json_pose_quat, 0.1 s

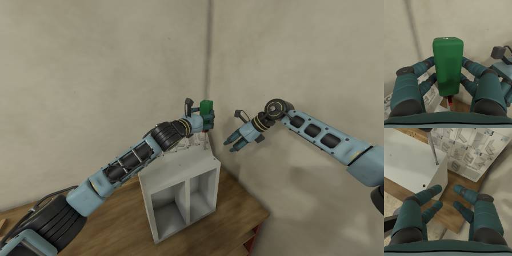R 649 -171 352, 35 51 -79, 83 -56 0, 20, tips 18 -18 131, 19 18 131, -19 18 131, -19 -19 131. L 681 -64 468, 80 -60 -2, -60 -80 -2, 35, tips 19 24 129, 19 -27 131, -19 -26 131, -19 25 131. Base. Head -1 27. Camera 141 -1 681, 89 -1 -45, -1 -100 0
{"right": {"position": [0.649, -0.171, 0.352], "rotation": [0.152, -0.835, -0.443, -0.288], "gripper": 0.020, "thumb": [0.018, -0.018, 0.131], "index": [0.019, 0.018, 0.131], "middle": [-0.019, 0.018, 0.131], "ring": [-0.019, -0.019, 0.131]}, "left": {"position": [0.681, -0.064, 0.468], "rotation": [0.213, 0.674, -0.232, 0.668], "gripper": 0.035, "thumb": [0.019, 0.024, 0.129], "index": [0.019, -0.027, 0.131], "middle": [-0.019, -0.026, 0.131], "ring": [-0.019, 0.025, 0.131]}, "base": [0.000, 0.000, 0.000], "head": [-0.013, 0.464]}

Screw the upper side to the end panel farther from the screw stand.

{"right": {"position": [0.652, -0.171, 0.351], "rotation": [0.153, -0.835, -0.443, -0.287], "gripper": 0.019, "thumb": [0.018, -0.018, 0.132], "ring": [-0.019, -0.018, 0.131]}, "left": {"position": [0.684, -0.064, 0.456], "rotation": [0.214, 0.677, -0.236, 0.664], "gripper": 0.020, "thumb": [0.019, -0.016, 0.105], "index": [0.017, 0.030, 0.084], "middle": [-0.021, 0.030, 0.083], "ring": [-0.021, -0.030, 0.085]}}
